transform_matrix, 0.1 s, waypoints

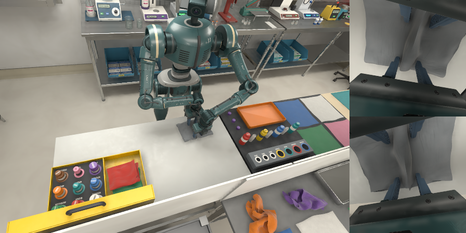R 299 7 15, 8 1 -100, 12 -99 0, 42. L 398 14 15, -8 0 -100, -10 99 0, 43. Base. Camera 931 -417 961, -57 27 -77, 27 95 13
right matrix: 0.989 0.125 0.084 0.299 0.125 -0.992 0.007 0.007 0.085 0.003 -0.996 0.015; gripper: 0.042
left matrix: -0.992 -0.101 -0.077 0.398 -0.101 0.995 -0.004 0.014 0.077 0.004 -0.997 0.015; gripper: 0.043
base: 0.000 0.000 0.000

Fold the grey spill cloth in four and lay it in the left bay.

right matrix: 0.990 0.118 0.080 0.299 0.117 -0.993 0.010 0.007 0.081 0.000 -0.997 0.010
left matrix: -0.990 -0.111 -0.091 0.398 -0.112 0.994 0.010 0.016 0.089 0.020 -0.996 0.010; gripper: 0.042
